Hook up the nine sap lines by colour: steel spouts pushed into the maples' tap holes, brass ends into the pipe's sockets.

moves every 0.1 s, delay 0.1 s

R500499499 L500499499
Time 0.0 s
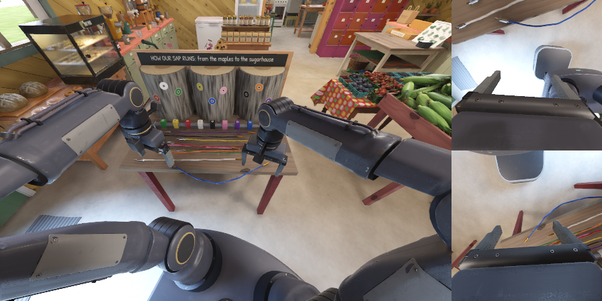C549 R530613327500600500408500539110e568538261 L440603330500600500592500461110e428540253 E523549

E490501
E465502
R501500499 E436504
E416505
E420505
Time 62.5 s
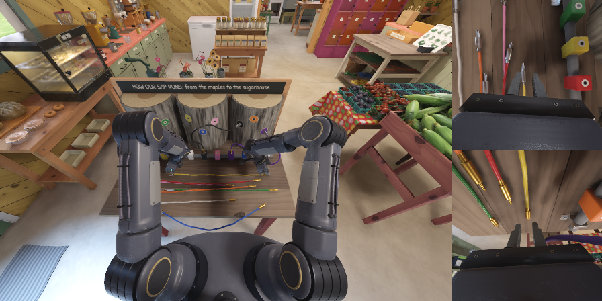C550 R559683363550587499500501600023e567575325 L419683367450587506513500599023e445566321 E500550

hold
hold
R500500499
hold
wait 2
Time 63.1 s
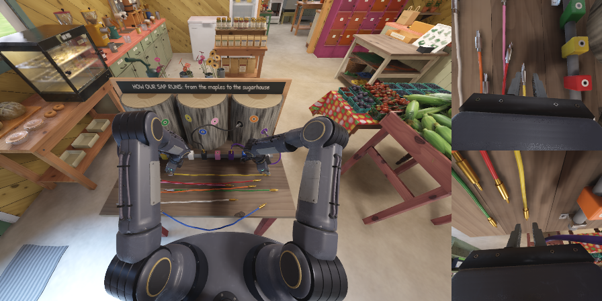C550 R559683364550587499501500600023e567575325 L419683367450587506513500599023e445566321 E500550

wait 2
R499505499 L500504498500498500500
R498512500 L500509497500495500500
R498515500501500499500 L499513496500492500500
R499513500 L499513496501492500500
R500511499 L500513496501495500500
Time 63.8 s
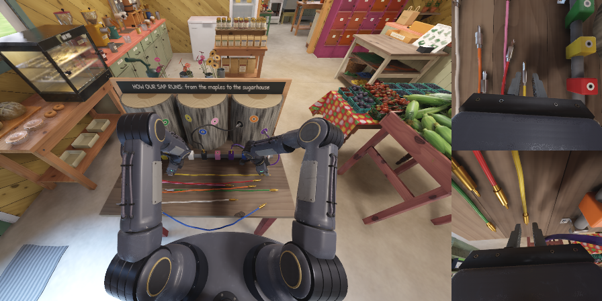C550 R559687364550587500501500600023e566578326 L419686366450587503506501600023e445569323 E500550

R500510499 L501511497500497500500
R500509499 L500510499
R500507499 L500509499
R500504499
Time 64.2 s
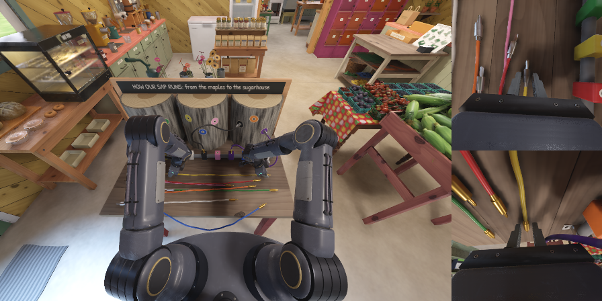C550 R558692364550586500501500600023e565581328 L419691365450587500501500600023e447573325 E500550

L500501499
hold
R500501499500500500477 L500501499500500500477
hold
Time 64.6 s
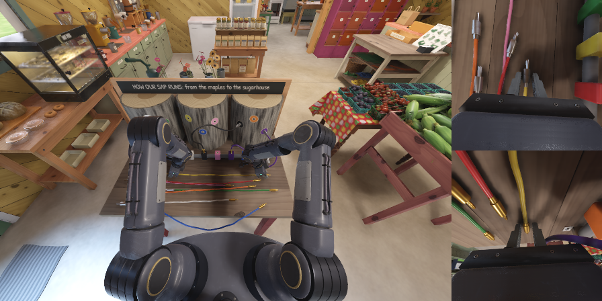C550 R558693364550586500501499600023e564582329 L419693365450586500501500600023e447574326 E500550

hold
hold
hold
hold
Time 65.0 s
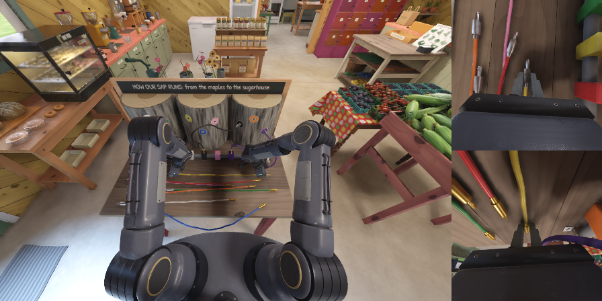C550 R558693364551586500501500600012e564582329 L419693365450586501501500600014e447574326 E500550

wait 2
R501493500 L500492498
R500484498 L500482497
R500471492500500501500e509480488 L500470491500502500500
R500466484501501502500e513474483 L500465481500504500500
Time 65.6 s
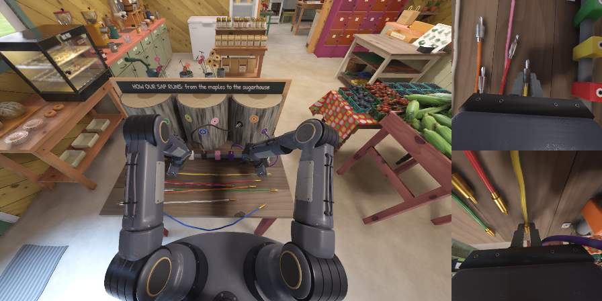C550 R558688363550586500501499600012e565579327 L419688364450587500501500600014e447571324 E500550

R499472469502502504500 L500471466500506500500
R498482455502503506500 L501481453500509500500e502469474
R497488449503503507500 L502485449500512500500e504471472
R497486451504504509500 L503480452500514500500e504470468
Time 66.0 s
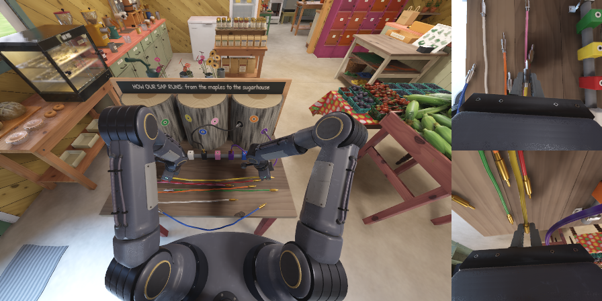C550 R557678347543590502504496600012e572564316 L419677347451587508515500599016e447554310 E500550

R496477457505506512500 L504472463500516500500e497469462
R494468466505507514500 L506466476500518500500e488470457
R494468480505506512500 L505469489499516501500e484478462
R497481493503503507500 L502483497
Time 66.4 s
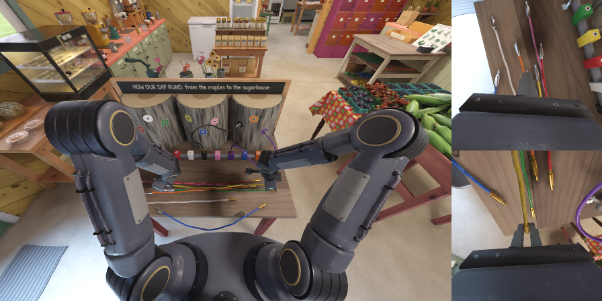C550 R556668333529596506513490599012e578553303 L421665336454587519536499593000e445544298 E500550

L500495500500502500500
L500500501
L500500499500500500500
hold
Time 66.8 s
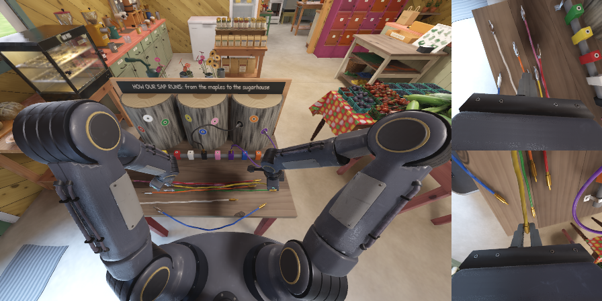C550 R555665333525597507515489598012e581550296 L421663336454587520540500592000e442541292 E500550

hold
L501506503500498500523
L501513507500495500500
L502522512500490500500
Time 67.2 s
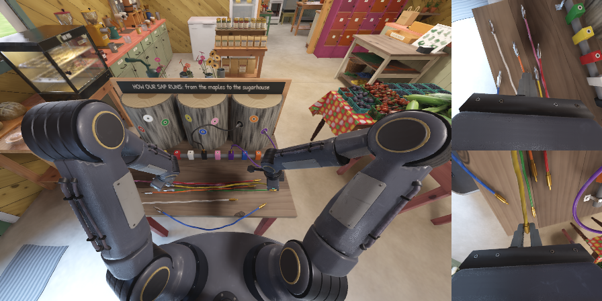C550 R555665333525597507515489598012e581550296 L422665337454587519539500592000e443541294 E500550

L503529516500487500500
L504533518500487500500
L504531517501488500500
L503523513501490499500
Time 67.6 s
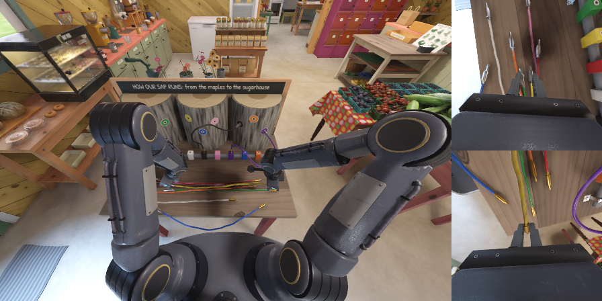C550 R555665333525597507515489598012e581549296 L423678345451586510520500598023e451554311 E500550

L501515508500493499500
L500507503500497500500
hold
hold
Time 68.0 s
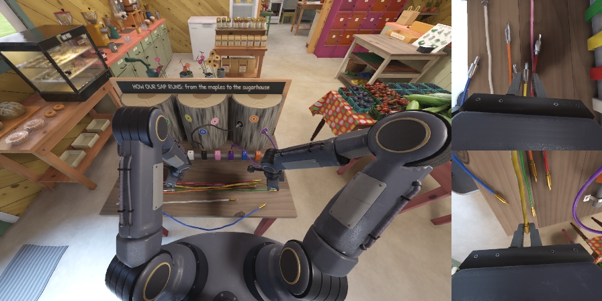C550 R555665333525597507515489598012e581549296 L424683347450587506513500599023e452559315 E500550

hold
hold
L499507499500499500495
L498513498500497500500
L497516498
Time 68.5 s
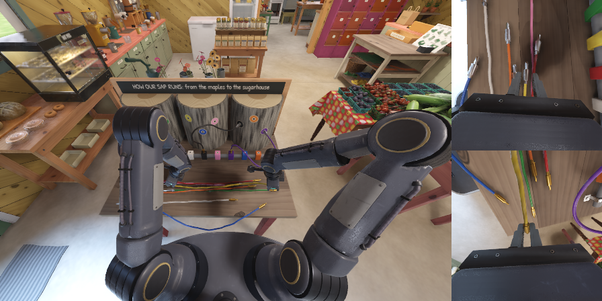C550 R555665333525597507515489598012e581550296 L423683347450587506513500599023e452559316 E500550

L498514498500498500500
L498512497
L499509496
L499509496
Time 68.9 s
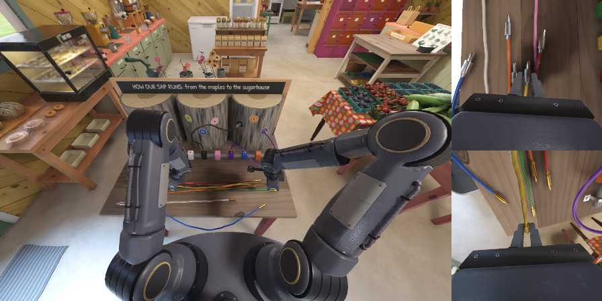C550 R555665333525597507515489598012e581549296 L423690347450586505510500599018e454564320 E500550

L499512496500500499482
L499512496
hold
hold
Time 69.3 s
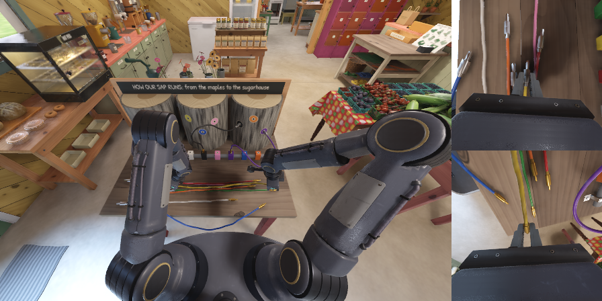C550 R555665333525597507515489598012e580550297 L422690348450586507510498599011e456565321 E500550

hold
hold
L499506497498500499513
L500501498
L501501498
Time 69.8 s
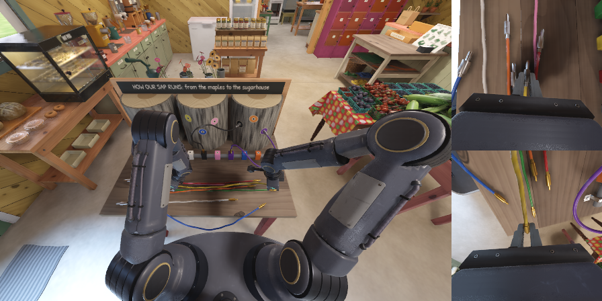C550 R555665333525597507515489598012e580550296 L422689348449586506510499599009e456565320 E500550

L498503499
L498497498e491498499
L498489497
L498483496
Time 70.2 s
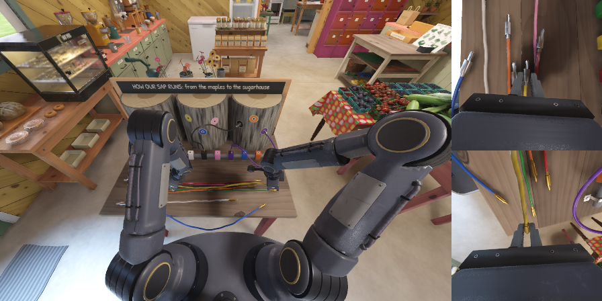C550 R555665333525597507515489598012e581549296 L423688347450586505510500599023e453562318 E500550

L499484496
L500490498
hold
hold
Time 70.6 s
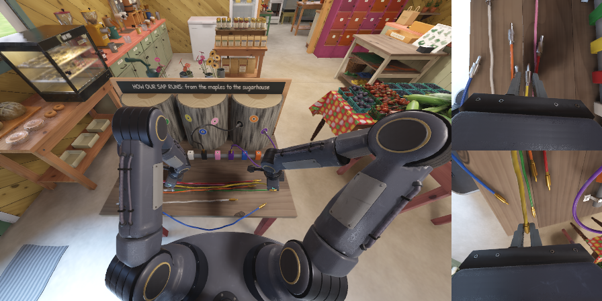C550 R555665333525597507515489598012e581549296 L423683346450587505510500599023e451559315 E500550

hold
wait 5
L499504500500500500495
L499507501
L499507502
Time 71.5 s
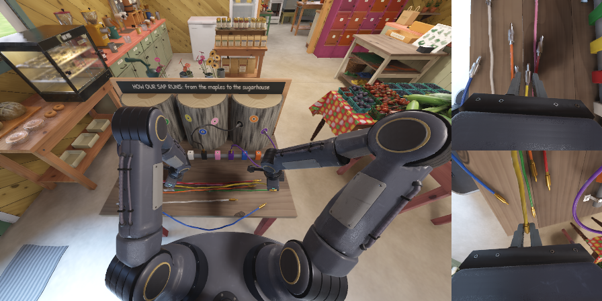C550 R555665333525597507515489598012e581549296 L422684346450587505510500599023e451560317 E500550

L500506502
L500508500
L500509499
L500509499
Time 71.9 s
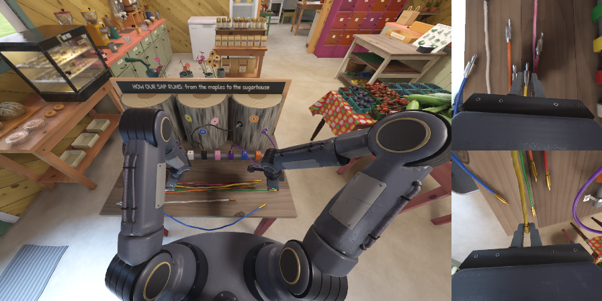C550 R555665333525597507515489598012e581549296 L422687347450586505510500599018e453563319 E500550

L500507499
L499504498
L499503496
L499503495
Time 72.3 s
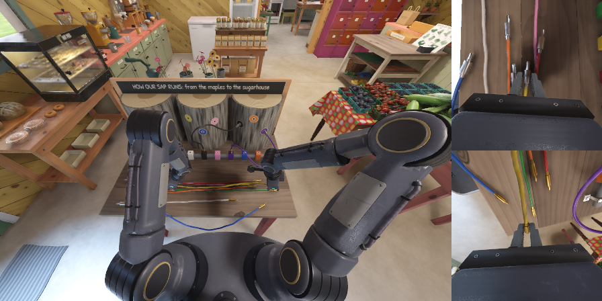C550 R555665333525597507515489598012e580550296 L422689347450586506510499599018e454564320 E500550

L499504494
L499506494
L499506498
L500505500
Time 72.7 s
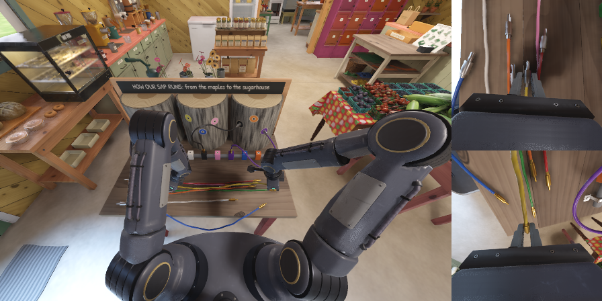C550 R555665333525597507515489598012e581549296 L422691346450586505510500599018e455565320 E500550

L500505500
L500504499
L500502499
hold
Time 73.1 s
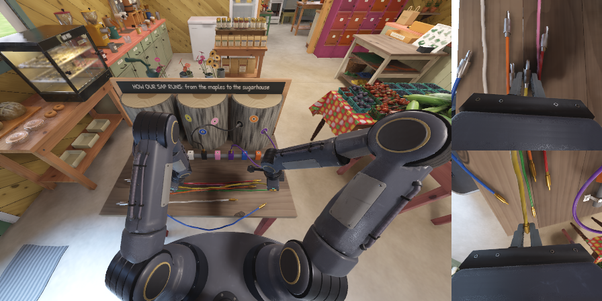C550 R555665333525597507515489598012e580549296 L422693346450586505510500599018e455567322 E500550

L500502499500500499482
hold
hold
hold
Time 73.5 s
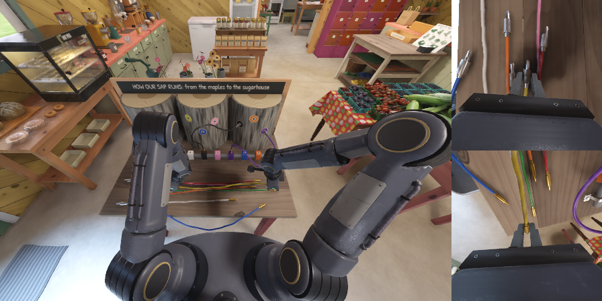C550 R555665333525597507515489598012e580550296 L422692346450587505510500599018e455566322 E500550

hold
hold
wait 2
L500494499
L500484498
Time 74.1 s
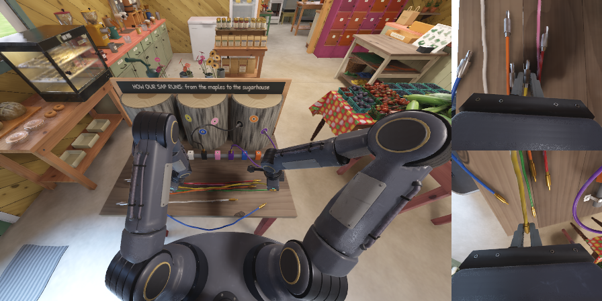C550 R555665333525597507515489598012e580550296 L422692346450587505510500600014e455566321 E500550

L500470494500503500500
L501461488500507500500
L504463480500512500500e494466467
L507470476500516500500e498470468
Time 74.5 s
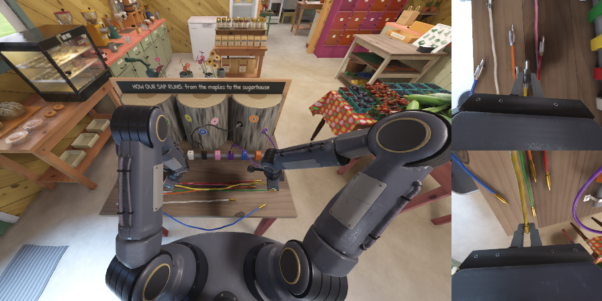C550 R555665333525597507515489598012e581549296 L423680343451587509517500599014e452557313 E500550

L513469481500519501500e497471465
L519464490500519500500
L522463497500518500500
L521465500500515500500
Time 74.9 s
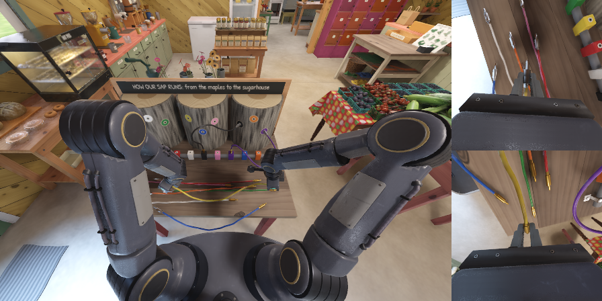C550 R555665333525597507515489598012e581550296 L430664337456587523545500589014e448541294 E500550

L517472501500512500500
L511482501500508500500
L505491500
hold
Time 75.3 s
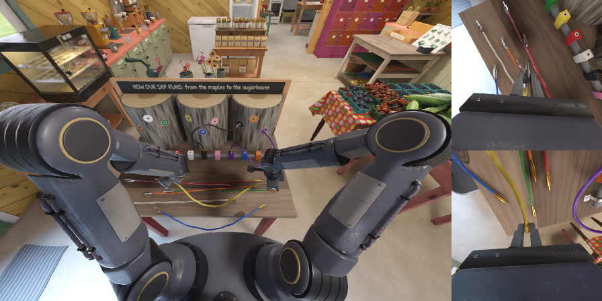C550 R555665333525597507515489598012e581550296 L435656337459587528556500583014e444537285 E500550

L500499499500500500500
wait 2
L500500499 B500501500
B500509500
B500523500
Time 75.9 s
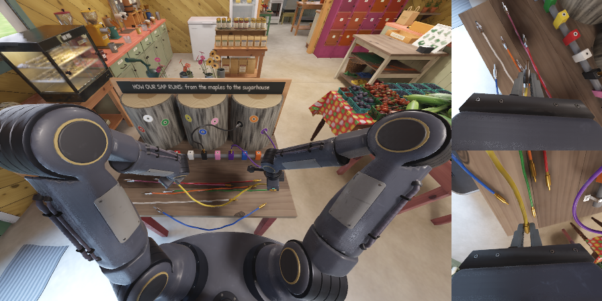C550 R555665333525597507515489598012e580550296 L435656337459587528556500583014e443537285 E500550

B500539500
B500550500
B501556500
B501557500
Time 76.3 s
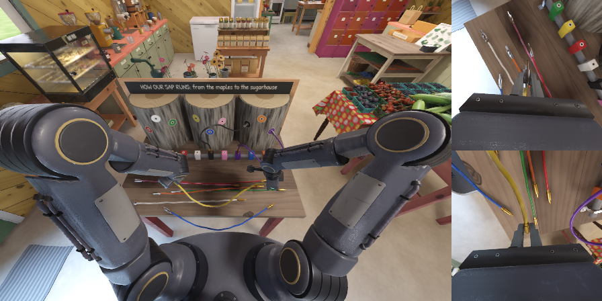C550 R555665333525597507515489598012e580550296 L435656337459587528556500583014e443537285 E500550

B500552500
B500542500
B500527500
B500510500
